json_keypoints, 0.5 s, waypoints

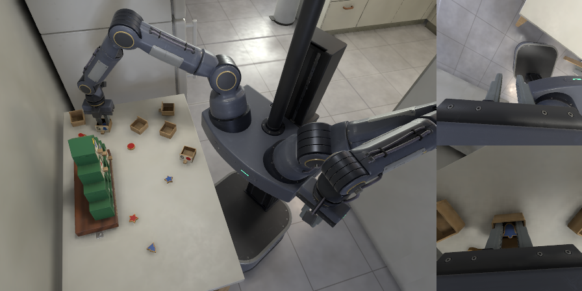R 401 -551 20, 0 1 -100, -74 67 0, 23. L 236 322 295, 0 0 -100, 0 -100 0, 25. Base. Camera 661 361 1012, -45 -41 -80, -73 67 7
{"right": {"points": [401.5, -551.2, 139.8, 417.1, -564.9, 19.7, 385.7, -536.2, 19.8]}, "left": {"points": [235.4, 322.2, 414.8, 235.9, 299.8, 294.8, 235.8, 344.6, 294.8]}, "base": [0.0, 0.0, 0.000]}

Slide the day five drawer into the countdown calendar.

{"right": {"points": [401.4, -550.8, 148.6, 422.7, -569.4, 28.5, 380.1, -530.6, 28.7]}, "left": {"points": [235.2, 322.3, 414.8, 235.8, 299.8, 294.8, 235.6, 344.6, 294.8]}, "base": [0.1, -0.1, 0.001]}
